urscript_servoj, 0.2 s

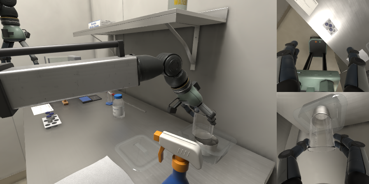R joints 60 94 232 -1 -55 -89, 457 -867 156, 32 -55 -77, 87 50 0, 63, tips 0 -44 145, 12 35 147, -12 36 146. L joints -29 116 208 0 -115 119, 549 -103 325, 1 0 -100, 0 -100 0, 126, tips 0 75 145, 12 -74 147, -12 -74 147. Torso joints 688. Camera -37 -704 397, 94 12 -31, 13 -99 0
servoj([1.0394, 1.6439, 0.232, -0.0094, -0.9513, -1.5599]) # right
rq_move(128) # right
set_thumb([0.000, -0.044, 0.145]) # right
set_index([0.012, 0.035, 0.147]) # right
set_middle([-0.012, 0.036, 0.146]) # right
servoj([-0.4989, 2.0175, 0.208, -0.0007, -2.0107, 2.0694]) # left
rq_move(0) # left
set_thumb([0.000, 0.075, 0.145]) # left
set_index([0.012, -0.074, 0.147]) # left
set_middle([-0.012, -0.074, 0.147]) # left
set_torso([0.688])

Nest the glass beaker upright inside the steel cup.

servoj([1.0395, 1.6051, 0.256, -0.0097, -0.9107, -1.5595]) # right
rq_move(157) # right
set_thumb([0.000, -0.031, 0.144]) # right
set_index([0.012, 0.025, 0.145]) # right
set_middle([-0.012, 0.026, 0.145]) # right
